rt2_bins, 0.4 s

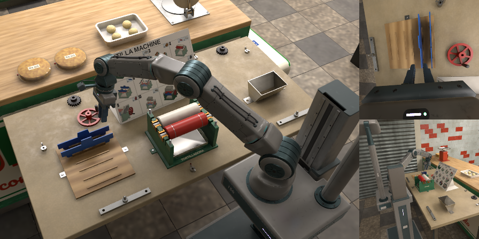R 444 -547 975, 26 16 -95, -4 -98 -17, 20. Base. Camera 746 394 2103, -37 -53 -76, -84 54 4

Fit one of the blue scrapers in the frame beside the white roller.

0 174 134 105 100 118 125 208 128 128 128
